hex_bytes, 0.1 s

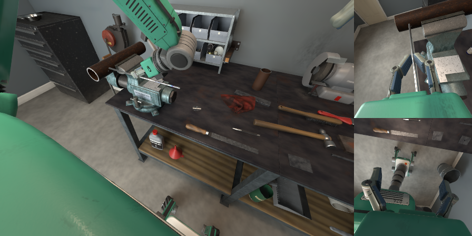R 274 50 176, 0 100 0, 87 0 -50, 116. L -154 252 449, -78 51 37, 44 1 90, 6. Camera 500, 0 75 66, 100 0 0

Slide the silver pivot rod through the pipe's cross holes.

8008008008008008000007E5805835800800800F3E
